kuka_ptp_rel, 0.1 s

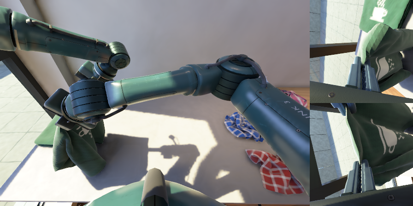R joints 94 -6 -89 102 -128 54 132, 354 265 1136, 34 71 -61, 0 -65 -76, 4. L joints 122 22 -129 95 97 -109 -121, 464 267 1136, -6 75 -66, 1 -66 -75, 5. Torso joints 468. Base. Head 0 41. Camera 114 1 1403, 75 0 -66, 0 -100 0

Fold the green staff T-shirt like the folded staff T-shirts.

R: PTP_REL {A1 0.44, A2 1.79, A3 -0.51, A4 1.70, A5 1.17, A6 0.01, A7 -0.37}
R: GRIP(1.1)
L: PTP_REL {A1 -0.89, A2 -1.36, A3 0.89, A4 -1.03, A5 0.95, A6 0.35, A7 0.74}
L: GRIP(0.0)
SET_torso({t1 -5.1})
